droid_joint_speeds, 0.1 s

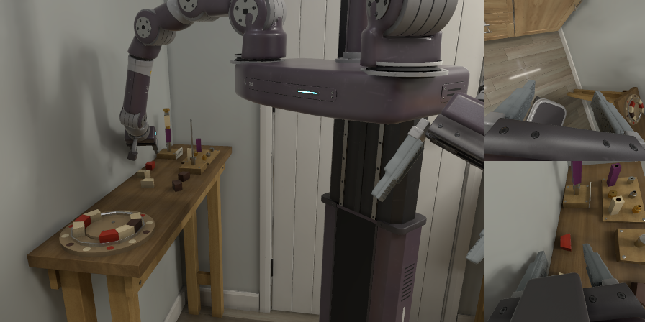R joints 66 78 21 64 69 -41 -21, 148 -717 94, -38 -65 -66, -86 50 0, 62. L joints 69 11 46 117 81 36 50, 270 373 284, 55 -21 -81, 20 -91 37, 94. Torso joints 942. Base. Camera 637 569 463, -55 -78 -30, -82 57 -1

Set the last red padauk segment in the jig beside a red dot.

[0.27, 0.64, -0.45, -0.59, 0.32, 0.12, -0.65, 0.34, -0.01, 0.00, 0.00, 0.00, 0.00, 0.00, 0.00, 0.00, 0.000, 0.000, 0.000, 0.00]
